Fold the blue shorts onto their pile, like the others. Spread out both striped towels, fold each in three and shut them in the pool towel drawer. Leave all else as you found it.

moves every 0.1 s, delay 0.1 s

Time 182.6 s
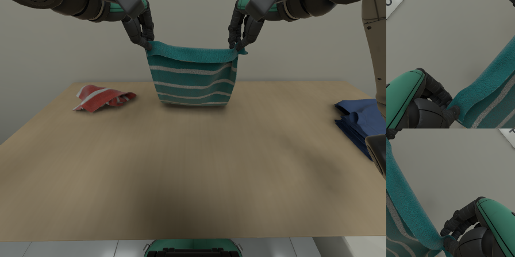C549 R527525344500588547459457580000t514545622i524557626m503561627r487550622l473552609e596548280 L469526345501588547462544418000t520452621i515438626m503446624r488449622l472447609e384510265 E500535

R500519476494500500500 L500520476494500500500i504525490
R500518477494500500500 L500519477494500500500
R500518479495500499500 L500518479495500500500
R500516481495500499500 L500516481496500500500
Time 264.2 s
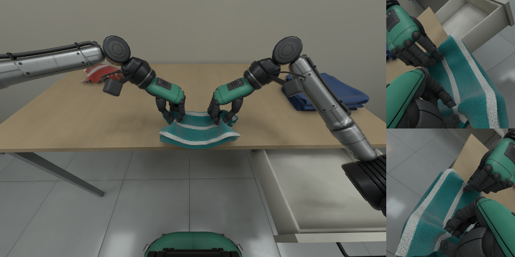C549 R521571326499600500400499501006t517540623i521561626m504560626r487555623l472555609e594563274 L483572327502600500400502500000t513463623i516442624m506455563r490457556l478458551e392523278 E500535

B452468499
B456470500
B460473499
B466477499
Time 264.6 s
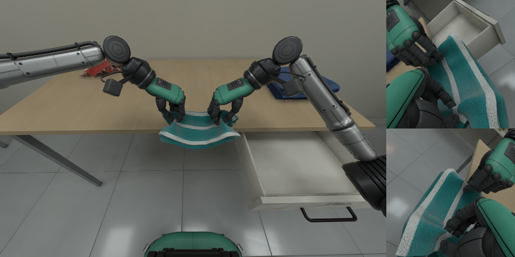C549 R521571326499600500400499501006t517540623i521561626m504560626r487555623l472555609e595563273 L483572327502600500400502500000t513463623i516442624m506455563r490457556l478458551e393523276 E500535

B472482499
B479487500
B487491500
B494495500
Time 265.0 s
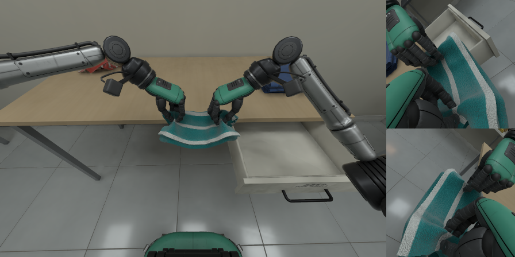C549 R521571326499600500400499501006t517540623i521561626m504560626r487555623l472555609e594563274 L482571327501600501400501500000t513463623i516442624m506455563r490457556l478458551e392523278 E500535

B499495500
B500489500
B500479500
B499469500
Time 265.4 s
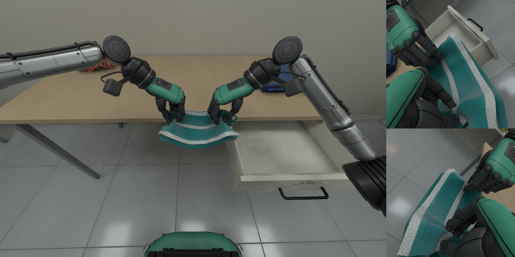C549 R522571326499600500400499501006t517540623i521561626m504560626r487555623l472555609e595563274 L483572327502600500400502500000t513463623i516442625m506455563r490457556l478458551e393523278 E500535

L504498499500501501500 B499460500
B499453499
B500447499
L501500500 B500442500
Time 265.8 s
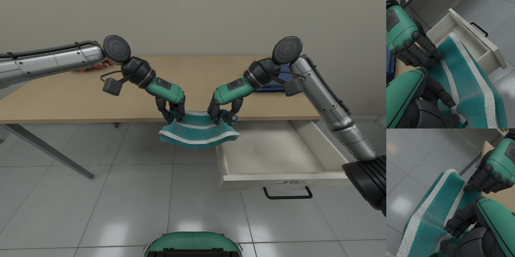C549 R521571326499600500400499501006t517540623i521561626m504560626r487555623l472555609e594563275 L483572327501600500400501501000t513463623i516442625m506455563r490457556l478458551e392523278 E500535

B499439500
B499436499
B499434499
B499434500
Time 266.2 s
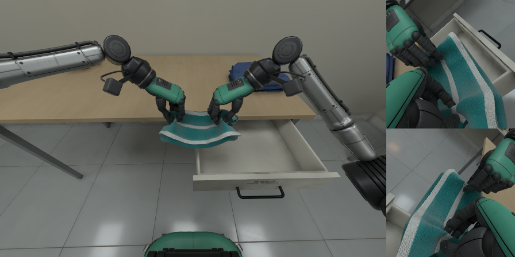C549 R521571326499600500400499501006t517540623i521561626m504560626r487555623l472555609e594563274 L483572327501600500400501501000t513463623i516442625m506455563r490457556l478458551e392523278 E500535

B499437500
B499440499
B499444499
B499449500
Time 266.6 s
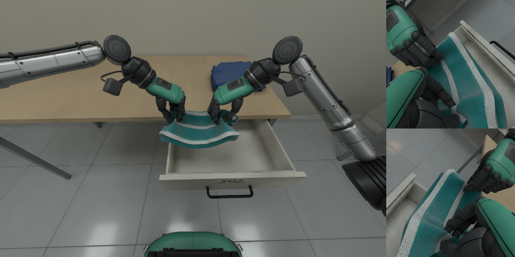C549 R521571326499600500400499501006t517540623i521561626m504560626r487555623l472555609e596563274 L482572327501600500400501501000t513463623i516442625m506455563r490457556l478458551e395523278 E500535

B500456500
B500464500
B500473500
B500482500
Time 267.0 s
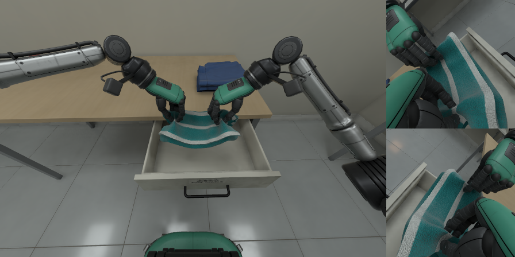C549 R521571326498600500400498501006t517540623i521561626m504560626r487555623l472555609e593563274 L482572327501600500400501501000t513463623i516442624m506455563r490457556l478458551e391523278 E500535

B500491500
hold
hold
hold
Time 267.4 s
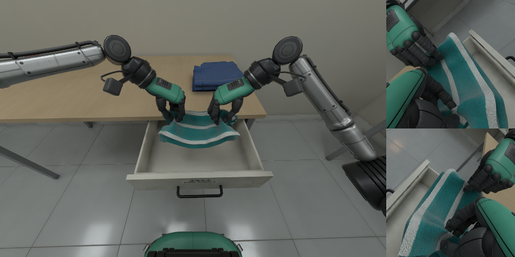C549 R521571326499600500400499501006t517540623i521561626m504560626r487555623l472555609e593563274 L482572327501600500400501501000t513463623i516442624m506455563r490457556l478458551e392523278 E500535

hold
hold
hold
hold
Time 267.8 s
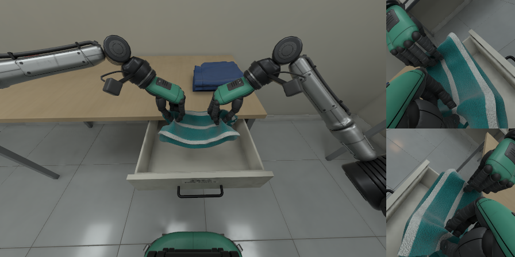C549 R521571326499600500400499501006t517540623i521561626m504560626r487555623l472555609e594563274 L482572327501600500400501501000t513463623i516442625m506455563r490457556l478458551e392523278 E500535

R500506500 L500506500
R501514501 L501514501
R502520501 L501520501
R502523502 L501523502
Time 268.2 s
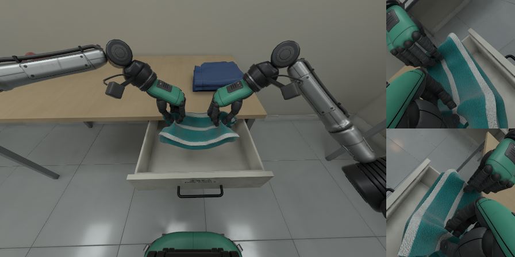C549 R522575326499600500400499501006t517540623i521561626m504560626r487555623l472555609e594565273 L483575327501600500400501501000t513463623i516442625m506455563r490457556l478458551e392525279 E500535

R501525502 L501525502
R501527501 L502527501
R502528501 L502528502e503508503
R502529502 L502529502e504508503
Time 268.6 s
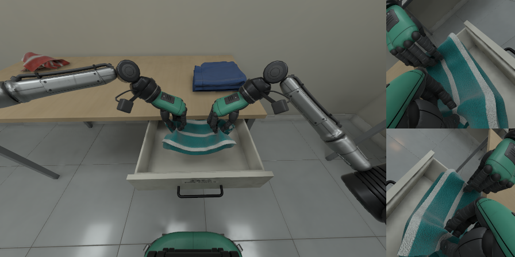C549 R522586327499600500400499501006t517540623i521561626m504560626r487555623l472555609e595569269 L484587328501600500400501501000t513463623i516442625m506455563r490457556l478458551e394530280 E500535

R502529502 L501530502e504510503
R501529502 L501529501
R501528501 L501529501
R501526501 L501526502
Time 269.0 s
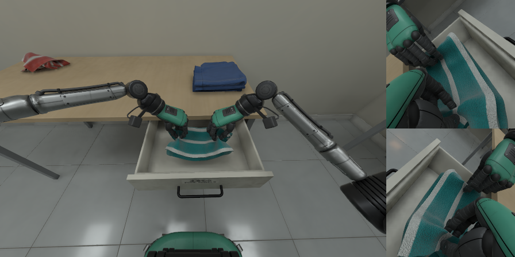C549 R523597328499600500400499501006t517540623i521561626m504560626r487555623l472555609e595572267 L484598329501600500400501501000t513463623i516442624m506455563r490457556l478458551e395533281 E500535

R501523501 L501523501
R500521500 L500521500
R500519500 L500519500
R500518499 L500518500e503505502
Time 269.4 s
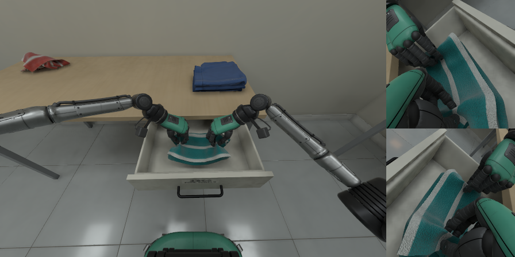C549 R523609328499600500400499500006t517540623i521561626m504560626r487555623l472555609e594575264 L484610329501600500400501501000t513463623i516442624m506455563r490457556l478458551e397539282 E500535

R500517500 L500518499
R500517500 L500517500
R500517500 L500517500
R500516499 L500516500
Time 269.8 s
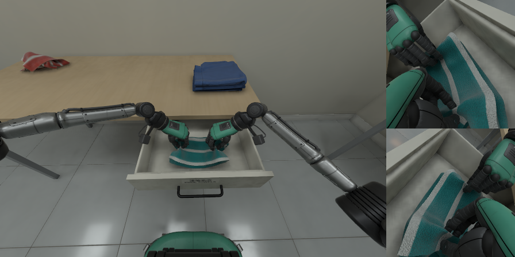C549 R523615328499600500400499500006t517540623i521561626m504560626r487555623l472555609e593576263 L484616329501600500400501501000t513463623i516442624m506455563r490457556l478458551e398541282 E500535

R500515499 L500515499
R500514500 L500513499
R500512500 L500512499
R500510500 L500510500
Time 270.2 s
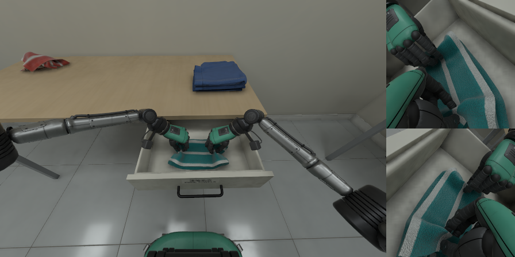C549 R523622328499600500400499500006t517540623i521561626m504560626r487555623l472555609e592578262 L484623329501600500400501501000t513463623i516442624m506455563r490457556l478458551e399544282 E500535

R500508500 L499508500
R500506500 L499507500
L500505500
hold
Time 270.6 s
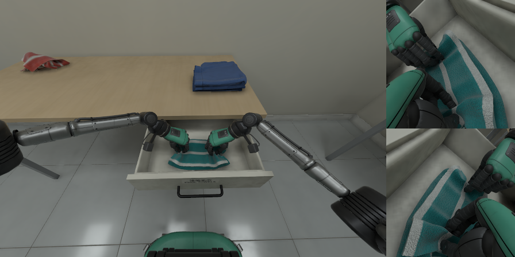C549 R523625328499600500400499500006t517540623i521561626m504560626r487555623l472555609e592579261 L484626330502600500400502501000t513462623i516442625m506455563r490457556l478458551e400546283 E500535

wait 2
R501501500t501521491i499483494m501491496 L499501500t505476490i505525489
Rt501518493i499485495m501492497 L498501500t505477491i505524490
R502501500t500513495i499488496m500494497r500500499l500501500 Lt504483494i503518493m500500502r500501502l500501501
R503501500t499502499i499495498m500498499r500504499l500505500 L498501500t503496499i501506498m500501507r500501504l501502505
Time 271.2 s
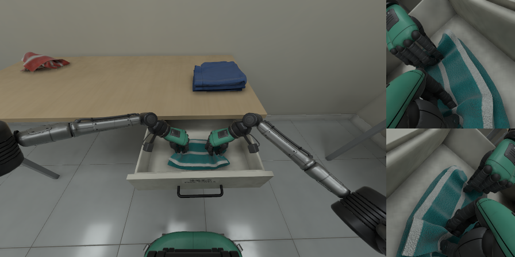C549 R523625328499600500400499500006t517539623i522561626m504560626r487555623l472555609e592579261 L484626330502600500400502501000t513463623i516442625m506455563r490457556l478458551e400547283 E500535

R503501500t498492501i499501499m500503499r501507499l500508500 L497502500t502506501i499496500r500503507l500501505
R503501500t498494501i500499499m500500499 L496502500m500501508r500502507l501502507
R503501500t498489501i500505499m500505500r500509500l500508500 L496501500t503510500i499492500r500501505
R503501500t499493500i500502499m500503500r500504500l500504500 L497501500t502507501i499495501r500500502
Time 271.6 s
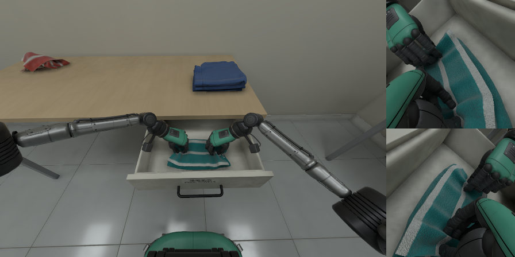C549 R524626328499600500400499500015t516533624i521562626m504562625r488561621l472563609e592579261 L483626330502600500400502501005t514467624i515438625m507457571r490460564l479461558e400547282 E500535

R504501500t499489500i500508499m500509500r500507500l500508500 L497501500t502511500i499491500m500499502r500500502l500500501
Rt499494500i500504500m500505500r500502500l500503500 L497501499i500493500r500500501
R503500499t500490500i500509500m500510500r500507500l500507500 L496501499t501512500i500489500
R503500499r500504500l500504500 Lt501508500
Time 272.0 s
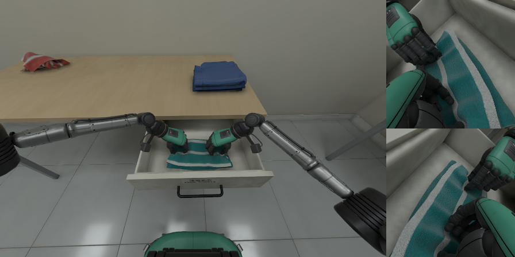C549 R526626328499600500400499500031t514523624i521569625m504569625r488568622l472570609e593579260 L482626329502600500400502501019t516477624i515430625m507456574r490460566l479461560e399547282 E500535

R503500500t500489500i500510500m500510500r500507500l500507500 L497500500t501511500i500489500
R502500500i500508500m500508500 L497500500t500510500i500491500
R502500500t500490499i500509500m501509500r500506500l500506500 L497500499t499511500i500490499e499496500
R503500500t501492499i500508500m501508500r500506500l500506500 L497500499t499509500i500491499
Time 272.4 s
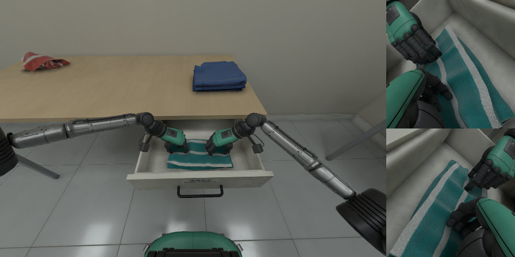C549 R527626328499600500400499500051t514513624i521579625m504580625r488575622l472578609e593579260 L481626329501600500400501501034t516487624i515420625m507456574r490460566l479461560e398547281 E500535

Rt501492499i500507500m500507500r500506500l500506500 Lt499507500i500492500
R502500500t501492500i500505500m500508500r500507500l500506500 L498500500t500501500i501492500
R502500500i500500501 L498499500t500497500
R502499500t500504501i500496500m500500501r500498500l500498500 L498499500t500496501i500497500
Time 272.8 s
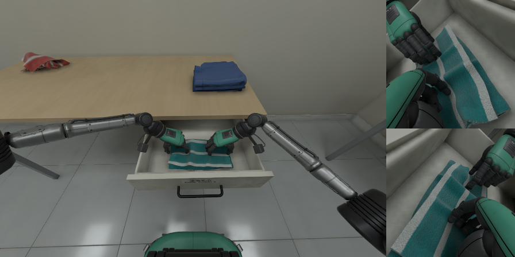C549 R528626328499600500400499500069t515504623i521587625m504589625r488583622l472586609e594578260 L480627329502600500400502501046t515494624i516411625m507456574r490460566l479461560e398546281 E500535

R502496500t500517500i500491500m500494500l500496500 L499496500i500500501
R501492500t501527498i500487499m500491499 L499493500i500502501
R501487500t502528496i500486499m500490499r500497500l500498500 L499487500i500504501
R501482500t500491501i500505501m499500501r500504500l500504500 L498482500i499505500
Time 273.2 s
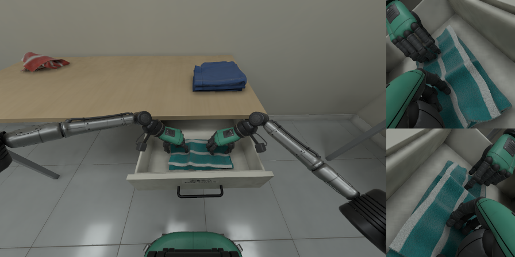C549 R529623328499600500400499500034t516528622i521574624m505581624r488580622l472582609e595578260 L479624329501600500400501501042t515491625i516411626m507456574r490460566l479461560e397544280 E500535

R502477500i500511501 L498477500i499504500
R501475500 L499475500i500503500
R501473500m500502500 L500473500
R501473500 L499473499i500501500e496487499
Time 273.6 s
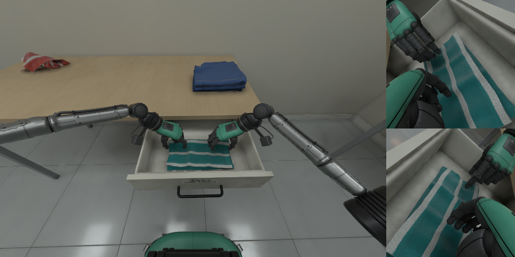C549 R529613328499600500400499501059t515510625i521584626m504584626r488584622l472587609e596575261 L479613329501600500400501501040t515491625i515415626m507456574r490460566l479461560e394540279 E500535

R501475500 L499474499e496486499
R501477500 L499477500
R501481499 L500481500
R500485500 L500485500
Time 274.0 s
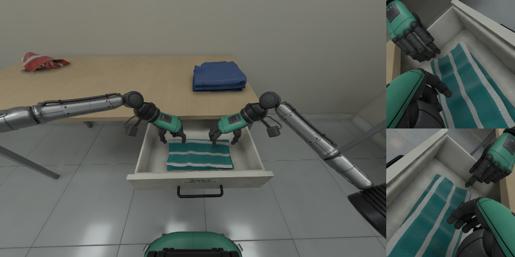C549 R529604328499600500400499500060t515510625i521584625m504584625r488584622l472587609e597573263 L478604329501600500400501501040t515491625i515416626m507456574r490460566l479461560e393536279 E500535

R500492500 L500492500
hold
L500500500
hold
R500497500t500501500r500499500l500499500 L500497499i500501500
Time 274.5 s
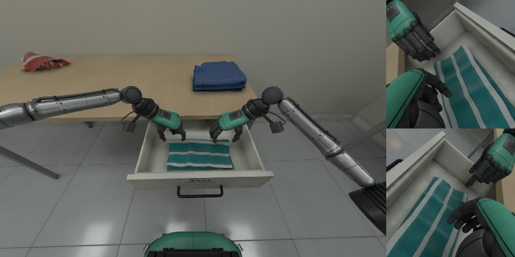C549 R530601328499600500400499500060t515510625i521584625m504584625r488584622l472587609e598572263 L478601329501600500400501501040t515491625i515416626m507456574r490460566l479461560e392535278 E500535

R500484500500503500500i500499500m500499500 L500484499500497501500t500498500i500504500
R500469500500506499500t500502500i500498500m500497500r500498500l500498500 L500469500500494501500t500491499i501511499m500500497r500499498l500499498
R500459499500508499500t500505500m500499500e506485506 L500459500500491501500t500498500i500501500m500501500r500499500l501500500e494479495
R500458499500510499500t500502500i500498500m500498500r500498500 L500457499500490501500t500494499i500505499m500501499r500500499l500500499e494478494
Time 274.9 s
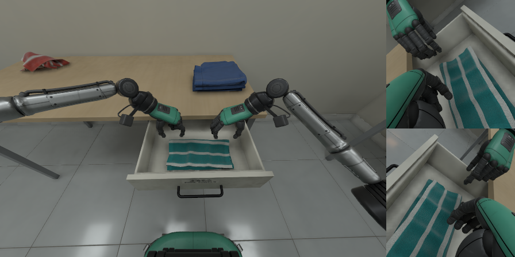C549 R529590328500600500400500508056t515512625i521583625m504583625r488583622l473584610e599568265 L478591329500600500400500493031t515485624i515423625m507456573r490459565l479461559e390530277 E500535

R500462500500511500500t500503500i500498500l500499500 L500461500500489500500t500502500i500496500m500500502r500501501l500500501e495481494
R500468501500512500500t500508499i500495499m500496499l500499500 L499468501499488500500t500501500i500498500
R500471503500513500500t500501500i500499500m500499500r500499500 L497471502499486500500r500500501
R500472504500514500500i500499500m500499500r500498500l500499500 L496471501500485500500i500500501
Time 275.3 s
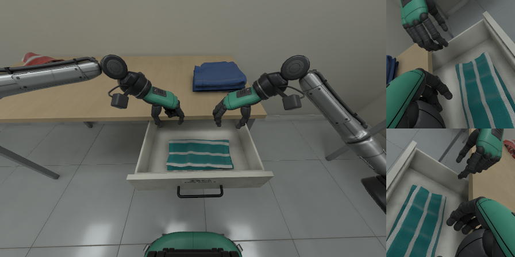C549 R529575329500600500403500526047t516518624i521579625m504580625r488582622l473583610e601564267 L478576330500600500403500475033t515486624i515420625m507456574r490460566l478461559e388523274 E500535

R500471505500516500500 L495471502500485500500i500501500
R500472505500517500500i500499500m500499500l500498500 L494471503500484500500t500499500i500501500
R500473506500517500500m500499500 L494473504500483500500i500501500e496485492
R500474507500517500500t500501500i500499500m500498500r500499500 L493473504500482500500e497483492
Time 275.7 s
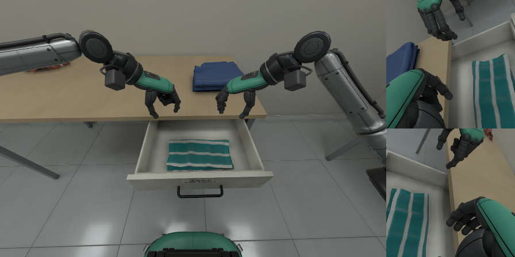C549 R530563331500600500412500548050t515515625i521579625m504580625r488580622l473581610e601559270 L475564331500600500412500453032t515486624i515421625m507456575r490460566l478461560e386517270 E500535

R501475508500518500500t500504500i500498500m500499500 L492474504500482500500t500495500i500505500m500500499r500500499
R501476508500518500500t500501500m500498500r500498500 L492475504500482500500t500498500i500502500m499500500r499500500
R500477508500518500500t500504499i500497500l500499500 L492477504500482500500t500495499i500505499m500500499r500500499
R499479508500518500500t499500500i500499500r500498500 L492478505500482500500t499500500i500499500m500500501r500500501
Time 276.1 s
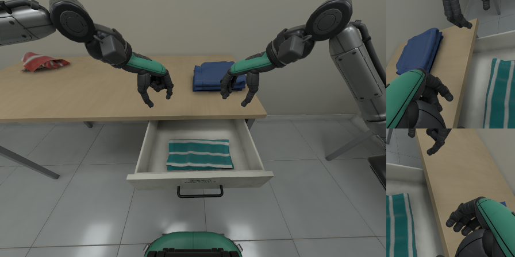C549 R530553335500600500428500570045t515517624i521577625m504578625r488578622l473581610e599555275 L472553333500600500428500431027t515482624i515424625m506456574r490460566l478461560e385512267 E500535

R500481509500517500500m500499500l500498500 L491480505500482500500t500501500i500499500m500500501
R500482509500516500500t500499500 L492482504500483501500t500501500i500499500m500500501
R500484508500515500500i500499500m500499500r500499500 L492483504500485501500
R500486507500514499500i500499500r500498500 L493485504500486500500m500500499
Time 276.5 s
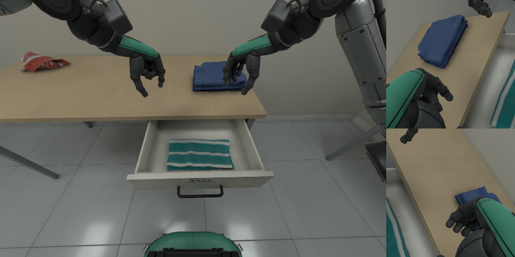C549 R530546338499600500445500583044t515517624i521577625m504577625r488577622l473579610e597551278 L469546335500600500445500417027t515482624i515424625m506456575r490460566l478461560e385509266 E500535

R500488506500513500500t500505500i500498500m500499500l500499500 L493488504500487500500t500495500i500504500r500500499
R500490506500512500500t500502500m500498500 L494490503500489500500t500499500i500501500e502491498
R501494505500510500500t500505500i500497500l500498500 L495493502500491500500t500495500i500505500
R500495504500507500500t500499500i500499500 L496495502500493500500t500501500i500499500
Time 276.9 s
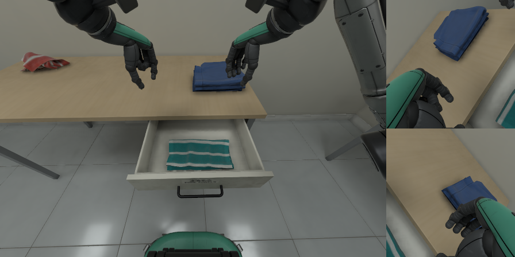C549 R530542341500600500462500592040t515520624i521575625m504575625r488575622l473578609e594548281 L466542336500600500461500408024t515480624i515426625m506456574r490460566l478461560e386506266 E500535

L498499501500496501500
hold
hold
L500499500500500500500
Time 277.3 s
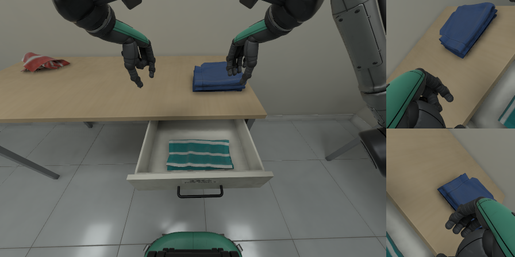C549 R530541342500600500466500594040t515519624i521574625m504574625r488575622l473577609e593547283 L465541337500600500465500406025t515481624i515425625m506456574r490460566l478461560e386505266 E500535

B500501500
B500505500
B500513500
B500523500
B501532500
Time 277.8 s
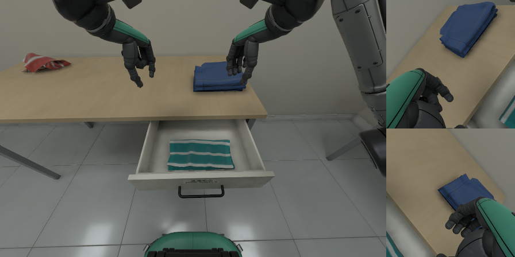C549 R530541342499600500466500594040t515519624i521574625m504574625r488575622l473577609e590547282 L465541337499600500465500406025t515481624i515425625m506456574r490460566l478461560e384505266 E500535

B501540500
B501548499
B501554499
B501559499
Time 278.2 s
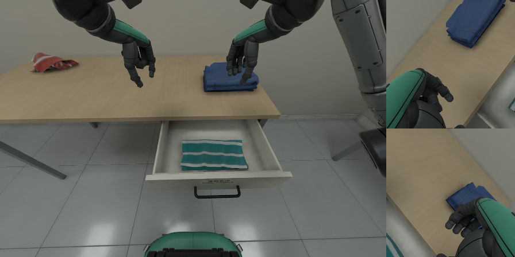C549 R530541342499600500466500594040t515519624i521574625m504574625r488575622l473577609e590547282 L465541337499600500465500406025t515481624i515425625m506456574r490460566l478461560e383505266 E500535

L498500499 B500562500
B501564499
B501565499
B501565499
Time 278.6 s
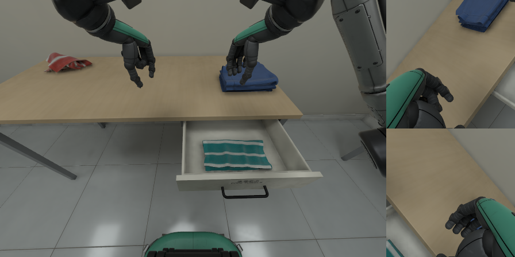C549 R530541342500600500466500594040t515519624i521574625m504574625r488575622l473577609e590547283 L465541337500600500465500406025t515481624i515425625m506456574r490460566l478461560e383505266 E500535

R500500500500501500500 B501563500
B501559500
B501554500
R502500500 B500547499
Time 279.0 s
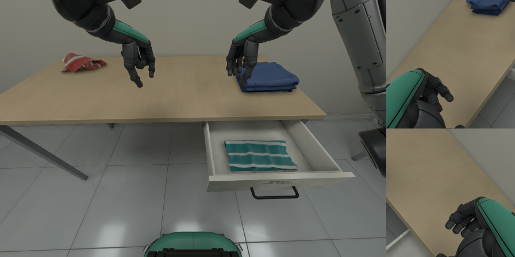C549 R530541342500600500467500594040t515519624i521574625m504574625r488575622l473577609e591547283 L465541337500600500465500406025t515481624i515425625m506456574r490460566l478461560e384505266 E500535

B500540499
B500532500
B501524500
B501514500
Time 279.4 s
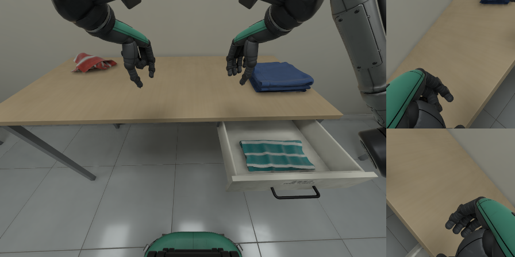C549 R530541342500600500466500594040t515519624i521574625m504574625r488575622l473577609e594547283 L465541337500600500465500406025t515481624i515425625m506456574r490460566l478461560e387505266 E500535

B501506500
B502503500
B505506500
B509512500
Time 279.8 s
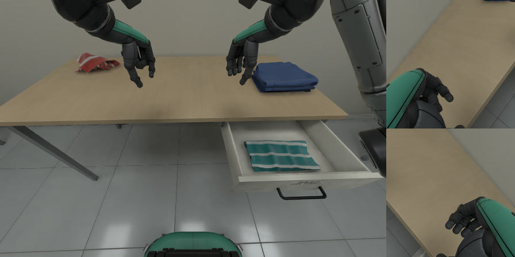C549 R530541342500600500466500594040t515519624i521574625m504574625r488575622l473577609e593547283 L465541337500600500465500406025t515481624i515425625m506456574r490460566l478461560e386505266 E500535

B513518500
B517522500
B520526501
B523530501
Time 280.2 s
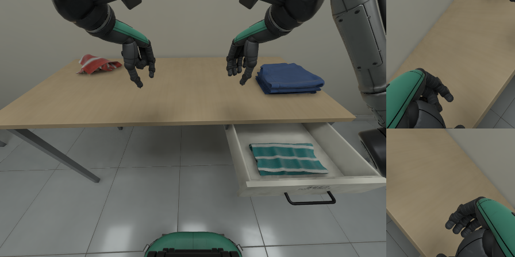C549 R530541342500600500466500594040t515519624i521574625m504574625r488575622l473577609e592547284 L465541337500600500465500406025t515481624i515425625m506456574r490460566l478461560e385505267 E500535

B525534500
B528537500
B531540501
B534543501
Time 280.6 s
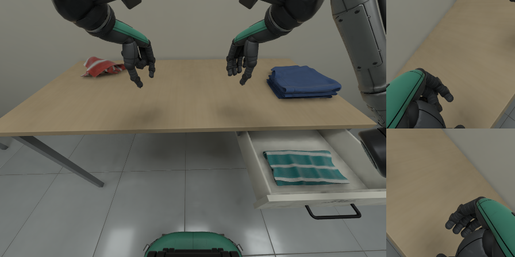C549 R530541342499600500467500594040t515519624i521574625m504574625r488575622l473577609e593547283 L465541337500600500465500406025t515481624i515425625m506456574r490460566l478461560e386505266 E500535

B535546500
B537549500
B538551501
B539552501
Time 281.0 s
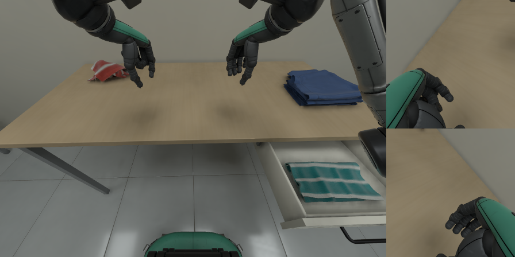C549 R530541342499600500467500594040t515519624i521574625m504574625r488575622l473577609e593547283 L465541337500600500465500406025t515481624i515425625m506456574r490460566l478461560e386505266 E500535

B540552501
B541553501
B541553501
B541553500
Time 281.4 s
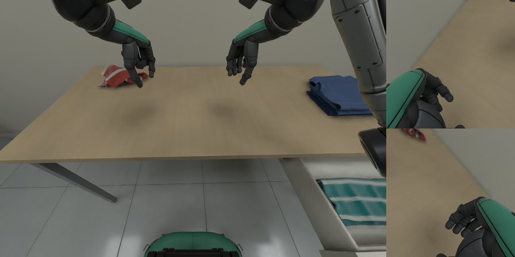C549 R530541342500600500466500594040t515519624i521574625m504574625r488575622l473577609e593547283 L465541337500600500465500406025t515481624i515425625m506456574r490460566l478461560e386505266 E500535

B540552500
B539551501
B538550501
B536548501
